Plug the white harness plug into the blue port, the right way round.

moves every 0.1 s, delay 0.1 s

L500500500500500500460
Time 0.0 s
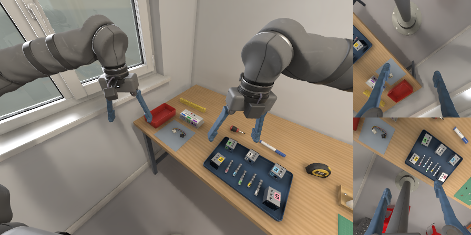C541 R540581318500600500600500497124e617529288 L454581340500600500400500502124e377534312

L504506505501499500460
L510516513502497500460
L517528524503494501500
L523539533504492501460
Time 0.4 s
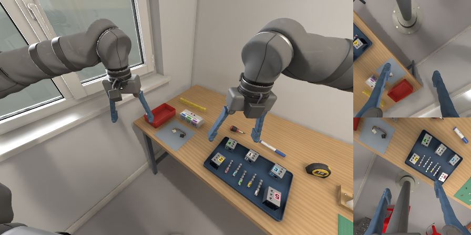C541 R540581318500600500600500497124e617529288 L457585344500600501400500499098e380536315

L527546539506491501460
L529549541506490501460
L530549542507490501463
L530550542507490501500
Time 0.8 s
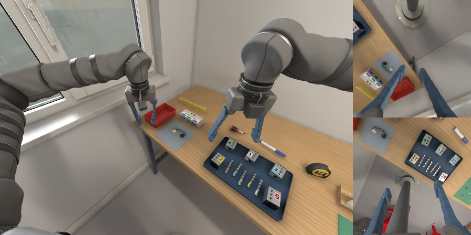C541 R540581318500600500600500497124e617529288 L466601358497600507401498488028e390543323

L530550542507490501500
L530550542507490500500
L531550542507490500500e539532517
L530550542507490500500e541533515
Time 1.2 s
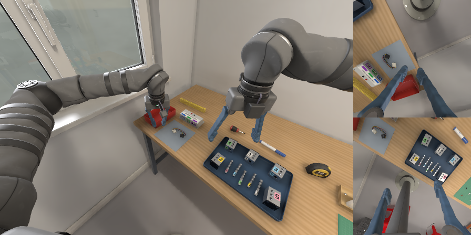C541 R540581318500600500600500497124e617529288 L476618372495599513403498476028e403552330

L530549542507490501500e543533513
L530549542508490501500
L528545539507491501500
L524539534506492500500
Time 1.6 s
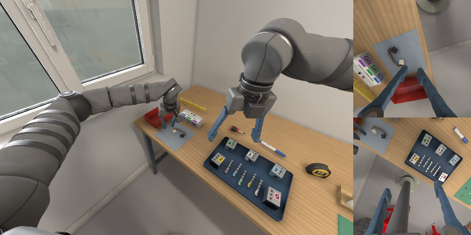C541 R540581318500600500600500497124e617529288 L486635386491598519407498464028e419563334

L518530526505494500500
L512521519504495500500
L508514512503497500500
L505507507
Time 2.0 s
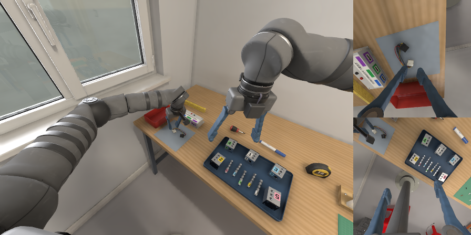C541 R540581318500600500600500497124e617529288 L492643393489597522409499458028e429568335

hold
L501501501501500500500
hold
hold
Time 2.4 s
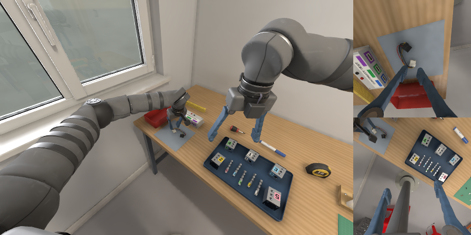C541 R540581318500600500600500497124e617529288 L492644394489597523409500458028e429568335

hold
L497511505500498500500
L495522508500496500500
L495528508
L497525506
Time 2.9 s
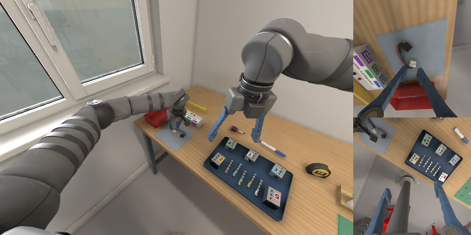C541 R540581318500600500600500497124e617529288 L491649396489597523410500456028e431572334

L499518503
L499512501
L499507501
hold
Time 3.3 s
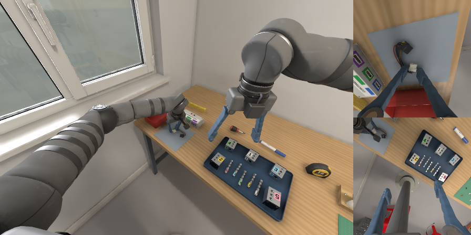C541 R540581317500600500600500497124e617529288 L491654397488597523411500455028e432574334

L499503500
hold
hold
L499503500500499500487
hold
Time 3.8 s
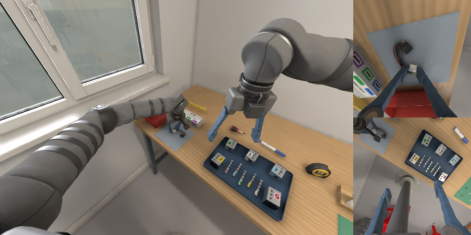C541 R540581318500600500600500497124e617529288 L491654397489597523411500455028e432574334

hold
hold
L500503500
hold
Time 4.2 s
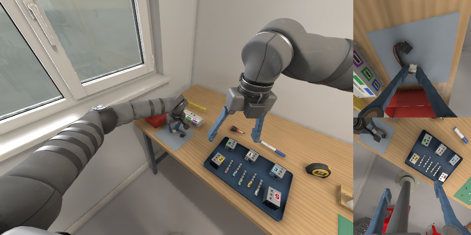C541 R540581318500600500600500497124e617529288 L491654397488597523411500454022e432574334

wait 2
L500496500
L500490500500498500500
L498486499500488500500
L496486497500476500500
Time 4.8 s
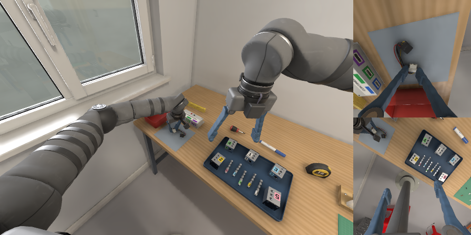C541 R540581317500600500600500497124e617529288 L490652396488597522413500451022e432573334

L495491495500466500500
L494496495500462500500
L495499494500461500500
L495500494500460501500e520494501
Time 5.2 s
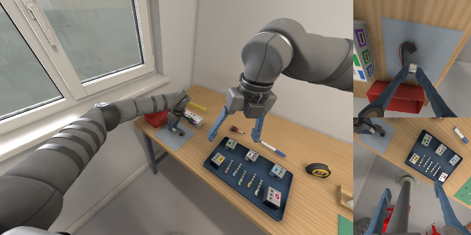C541 R540581318500600500600500497124e617529288 L489650395480597516441501420022e437572334

L495501494500460501500e520493501
L494500494500460500500
L495500494500460500500
L494500494500460500500
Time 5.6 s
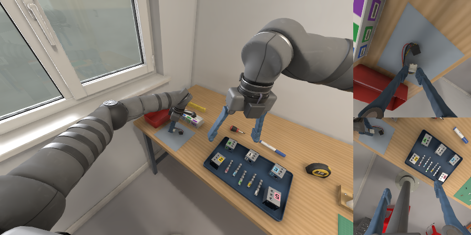C541 R540581318500600500600500497124e617529288 L486650393475597504484501401022e443570335

L495501493500461500500
L495502494500461500500
L496505495500465500500
L497508496500470500500
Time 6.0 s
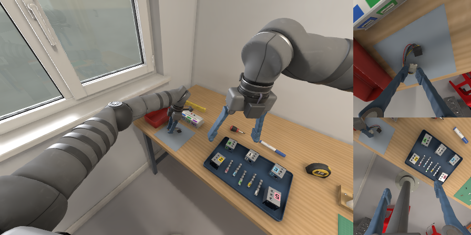C541 R540581318500600500600500497124e617529288 L485651391476597493530500405022e447571334

L498510497500480500500
L499510498
L500507499
L500504500
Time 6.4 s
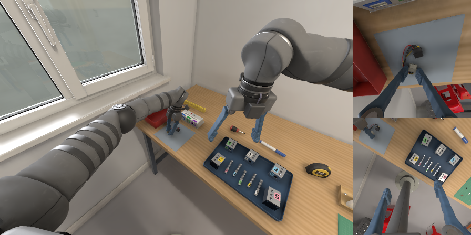C541 R540581318500600500600500497124e617529288 L485654390477597488546500411022e449573333

hold
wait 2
L500501500500500500510
L500501500500500500505
hold
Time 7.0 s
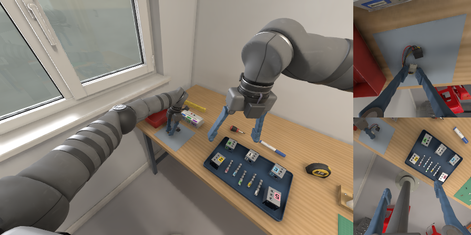C541 R540581318500600500600500497124e617529288 L484654390477597488546500411022e449574333

hold
hold
hold
hold
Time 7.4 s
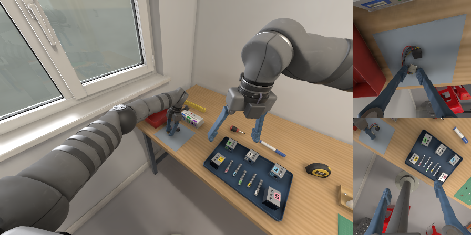C541 R540581318500600500600500497124e617529288 L485654390477597488546500411027e449574333

hold
L500498500501500497500
L500492500503501492500
L501488501506502485500
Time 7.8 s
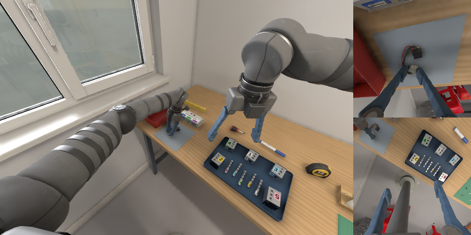C541 R540581318500600500600500497124e617529288 L485654390479597489546500411027e445574334

L502487501509502477500
L502490501511503472500e421524487
L502493502512503469500
L502496503513503468500
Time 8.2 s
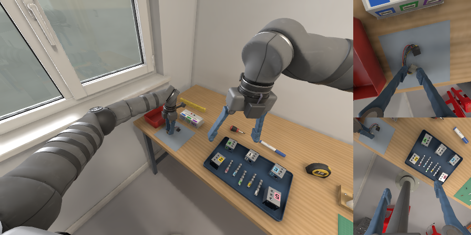C541 R540581318500600500600500497124e617529288 L485651390504600500543498410027e420580331

L502497503513503468500
L502498502514503467500
L502498502514503467500
L501499502514503467500
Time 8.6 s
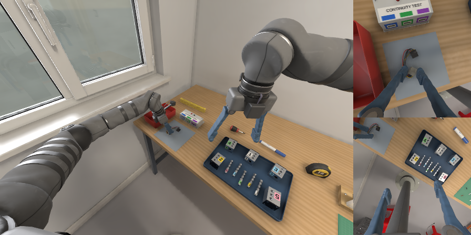C541 R540581318500600500600500497124e617529288 L486650391540591513538497408027e401593319

L501499502513503468500
L501499501513503468500
L501498501513503467500
L499499502513502470500
